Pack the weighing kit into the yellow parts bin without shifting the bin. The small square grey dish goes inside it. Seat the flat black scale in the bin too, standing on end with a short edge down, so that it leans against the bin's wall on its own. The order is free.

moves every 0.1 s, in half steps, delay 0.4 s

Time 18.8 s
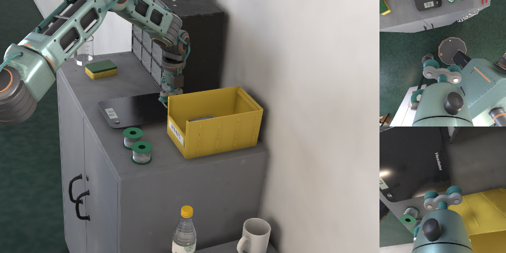C532 R501730643500600500592500540040e459629594 L402638615510599494495495400040e323586603

R497542499
R499532498
R499522498
R498512501
R498508501
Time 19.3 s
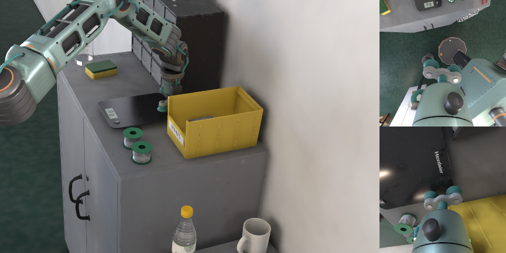C532 R500739643500600500592500540040e460635596 L402638615510599494495495400040e323586603

hold
hold
hold
R498500501502500495500
R496490500504500489500
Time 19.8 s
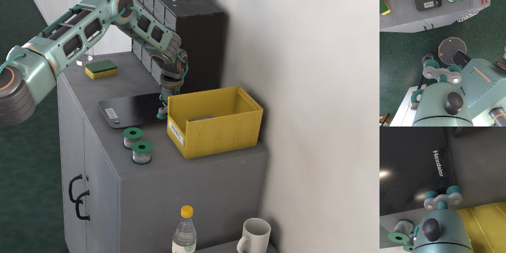C532 R500744643499600500592501540000e461639596 L402638615510599495495495400040e323586603

R493472499507500481500e457460512
R490456498512500474500
R485442496514500469500
R481438493515500466500
R479436492514500464500
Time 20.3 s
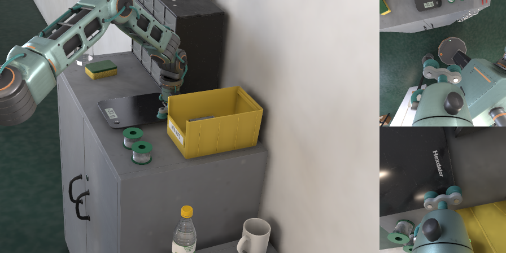C532 R500744643502600501592498540000e460638597 L402638615510599494495495400040e323586603

R477438489515500466500
R473440486515500466500
R471440485515500466500
R474438482514504469500e440458482
R478436477513510472500e467456472
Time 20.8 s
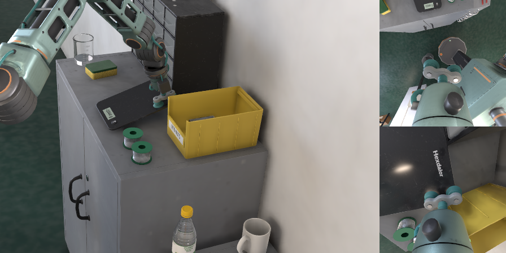C532 R496730641530595513587467538000e441622598 L402638615510599494495495400040e323586603

R491434471510518475500e482458467
R502434466508524480500e493462466
R509434463506530484500e504466467
R513434463504534485500e509472472
R515434466504534485500e495480480
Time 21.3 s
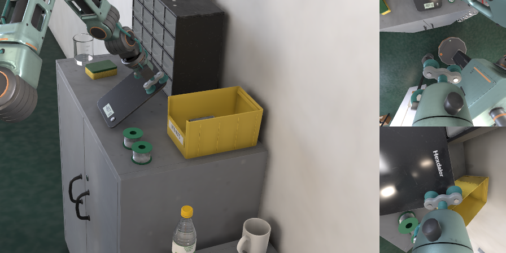C532 R489714637558578522573438529000e423610595 L402638615510599494495495400040e323586603

R518434467504534485500e493486486
R519434471501536484500e498490490
R522436472501536484500e506496495
R523438474501536484500e506502499
R524440475499534485500e497508508
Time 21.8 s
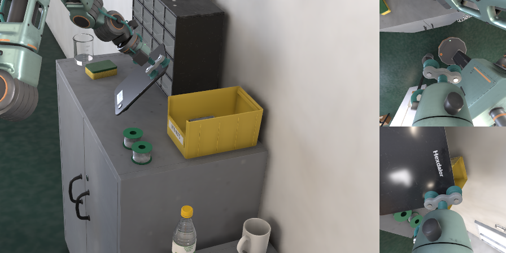C532 R492696627575566507566425507000e422601587 L402638615510599494495495400040e323586603

R525442477497534484500
R525444479496534482500e500520522
R527450478494534483500e514526524
R530456475495534485500
R531464472495534485500
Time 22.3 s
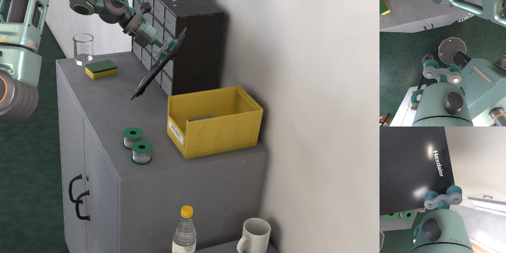C532 R498680620582554481553416488000e422601586 L402638615510599494495495400040e323586603

R527468474492534484500e495552545
R527472474490534485500e501562548
R527478474490534485500e505570548
R529486473489534485500e505584548
R531492472488532488500e508596549
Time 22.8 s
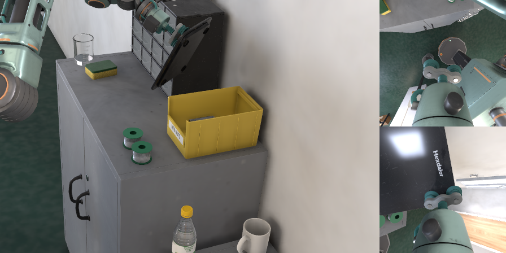C532 R505668614578542455537409480000e424608593 L402638615510599494495495400040e323586603

R533496471488532488500e515608546
R531498472487532486500e525618539
R528500475488528488500e533612528
R523500478489524490500
R516498483490518494500
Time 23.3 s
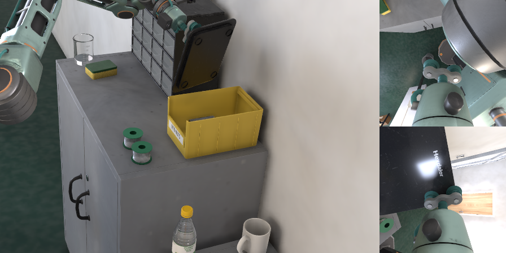C532 R514662606561527425518404480000e425629606 L402638615510599494495495400040e323586603

R510498489493512494500
hold
hold
hold
hold
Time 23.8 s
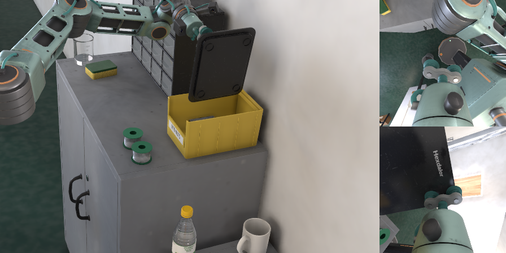C532 R521663601542515410508401487000e434656612 L402638615510599494495495400040e323586603

R499496498498500496500
R498496496
hold
hold
hold
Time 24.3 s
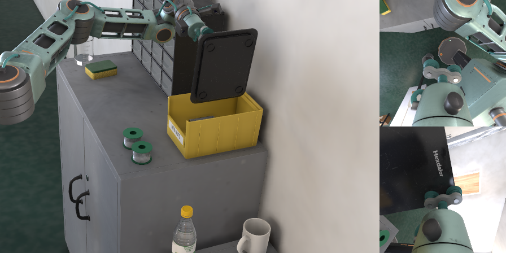C532 R521663600540514409506401488000e435659612 L402638615510599494495495400040e323586603

R499508498
R502524499498500496500
R502544499496502497500
R502560499496502497500
R504570498
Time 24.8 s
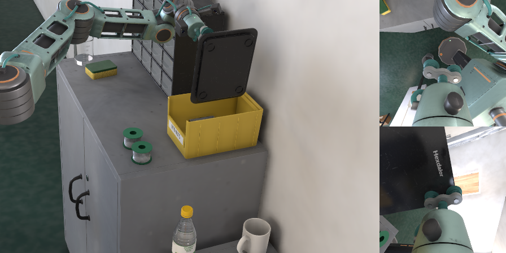C532 R521663600540513409505401488000e435659612 L402638615510599494495495400040e323586603

R503574496
R501570493
R501566493e504528498
R500558496502502499500e500522500
R499550498e502520499
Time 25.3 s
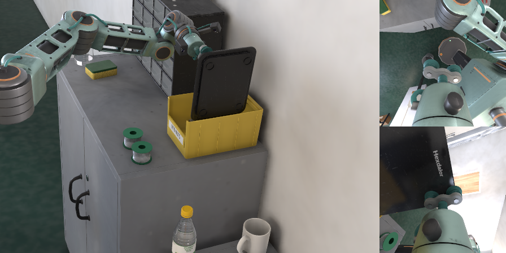C532 R522678600539511409504401490000e437666612 L402638615510599494495495400040e323586603

R499540498502500499500e505516497
R499532498504500500500e507512497
R500524496
R500516496502500499500
R501510497
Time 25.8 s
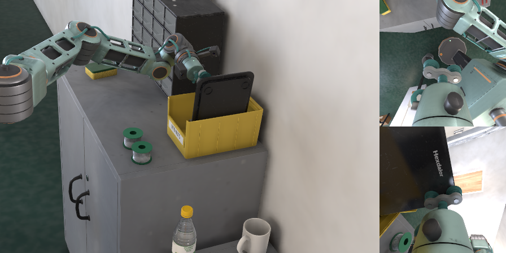C532 R522695599538512408505401489000e438673611 L402638615510599495495495400040e323586603

R499506498
R499504498501500497500
hold
hold
R500506500500500500530
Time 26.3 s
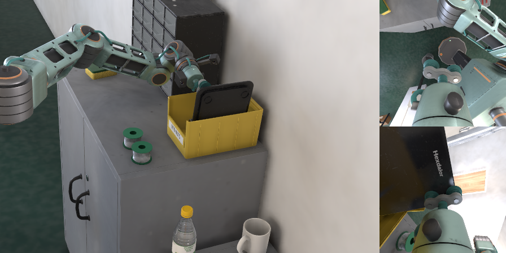C532 R523700598538515409506401486000e440675611 L402638615510599494495495400040e323586603

hold
hold
hold
hold
hold
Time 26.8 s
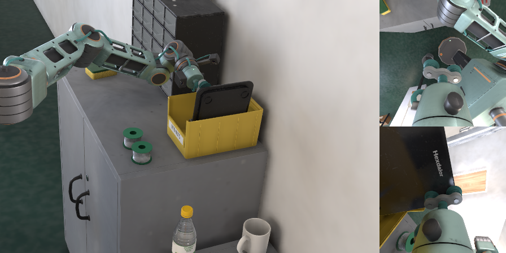C532 R522700598538516409506401485000e440674611 L402638615510599495495495400040e323586603

hold
R498498501
R497496504
R489492510
R479486512503498501500
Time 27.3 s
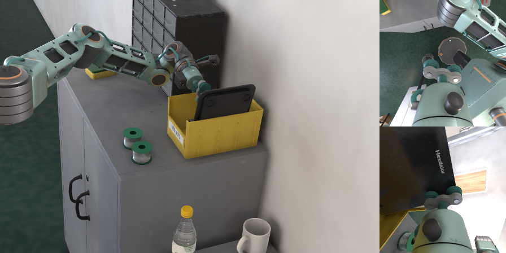C532 R522701598538515409506401486040e440675611 L402638615510599494495495400040e323586603

R463474515508496503500
R448462512513496505500e458406514
R436452504521494508500e452352501
R426446498528492511500e457320480
R418440495532490511500e462310454
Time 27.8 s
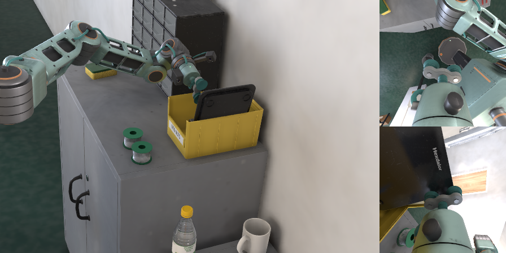C532 R520699600539516409506401485040e438673612 L402638615510599494495495400040e323586603

R417440493535490512500e472320431
R426446493532490511500e479350424
R437454493527492509500
R454468496520496508500
R472478498512498506500
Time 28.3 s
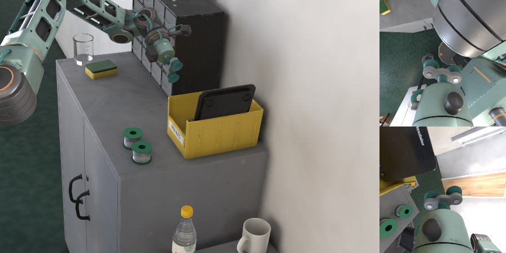C532 R500685601544540420517408464040e427634608 L402638615510599494495495400040e323586603

R488490499506500504500
hold
hold
hold
hold
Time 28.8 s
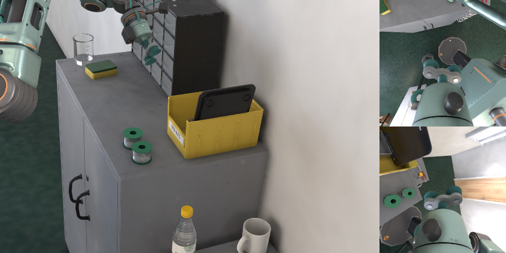C532 R487675599546557431525418449040e422606592 L402638615510599494495495400040e323586603

hold
R501500502
R501502502
hold
hold
hold
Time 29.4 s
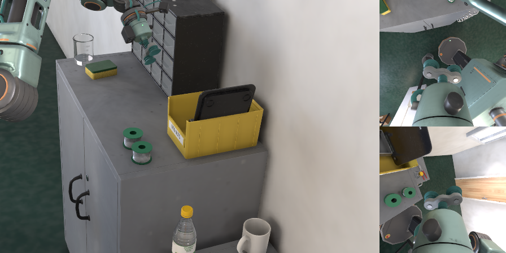C532 R487675599545558432525418448040e422605591 L402638615510599494495495400040e323586603

hold
hold
hold
hold
hold
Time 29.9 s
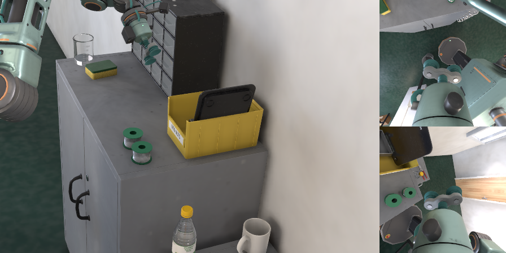C532 R487676600545558432525418448040e422606591 L402638615510599494495495400040e323586603

hold
hold
hold
hold
hold
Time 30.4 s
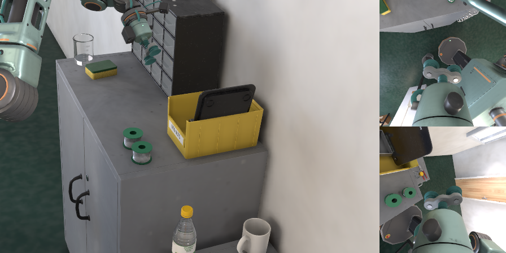C532 R487676600545558432525418448040e422606591 L402638615510599494495495400040e323586603

done
